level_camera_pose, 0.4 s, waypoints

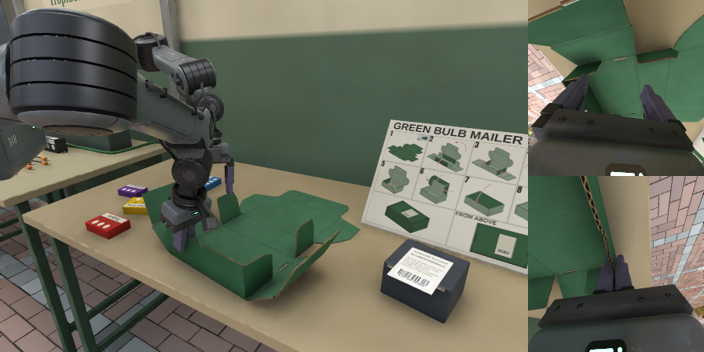R -195 402 619, -26 95 18, -64 -2 -77, 7. L -147 336 754, -2 98 -21, 90 11 43, 94. Base. Camera 458, -1 37 93, 100 3 0
R451601405474595518436498423007 L463584439498598479590511543094 B500500500

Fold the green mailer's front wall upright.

R451603404474595517436496423000 L470584446500600498567502574094
